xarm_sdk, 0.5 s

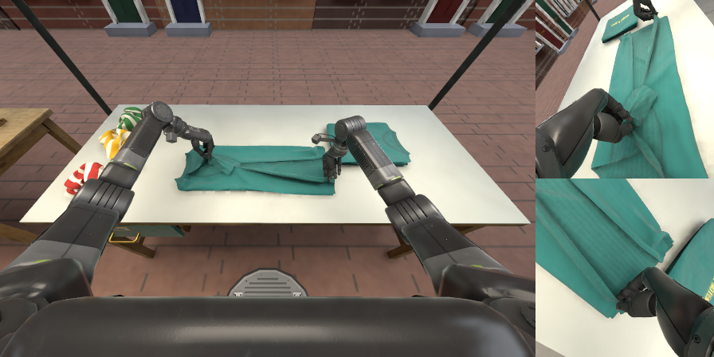R 495 -247 848, -58 -7 -81, 81 9 -58, 0, tips 15 38 126, 23 53 126, 5 52 126, -12 47 122, -27 49 109. L 573 250 893, -10 0 -100, -45 89 5, 0, tips 14 -37 125, 22 -52 126, 2 -50 125, -13 -47 122, -28 -49 109. Base. Head 0 54. Camera 70 0 1434, 58 0 -81, 0 -100 0
right.set_servo_cartesian([494.6, -247.5, 847.8, -144.2, 0.4, 96.6])
right.set_gripper_position(0)
right.move_thumb(15.5, 38.4, 126.0)
right.move_index(22.6, 52.8, 126.4)
right.move_middle(4.5, 52.3, 125.6)
right.move_ring(-12.4, 46.9, 121.6)
right.move_little(-27.3, 48.7, 109.5)
left.set_servo_cartesian([573.5, 250.1, 892.5, 177.2, -4.9, -152.8])
left.set_gripper_position(0)
left.move_thumb(14.0, -37.0, 124.7)
left.move_index(21.8, -51.8, 126.0)
left.move_middle(2.3, -49.7, 125.5)
left.move_ring(-12.8, -47.2, 122.1)
left.move_little(-27.6, -48.7, 109.2)
base.move(0.0, 0.0, 0.0)
head.move(0.1, 54.0)

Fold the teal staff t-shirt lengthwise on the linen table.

right.set_servo_cartesian([507.6, -247.7, 830.2, -138.4, -0.1, 97.9])
right.move_thumb(18.9, 76.1, 108.0)
right.move_index(18.6, 32.1, 117.2)
right.move_middle(4.9, 42.2, 120.5)
right.move_ring(-12.4, 47.4, 121.5)
left.set_servo_cartesian([606.2, 250.3, 845.6, 175.1, -8.4, -149.7])
left.set_gripper_position(2)
left.move_thumb(18.8, -70.6, 108.6)
left.move_index(18.9, -31.5, 116.3)
left.move_middle(5.3, -39.6, 119.9)
left.move_ring(-12.8, -47.0, 122.1)
left.move_little(-27.1, -49.4, 109.2)
base.move(-0.1, 0.0, 0.0)
head.move(0.0, 53.9)
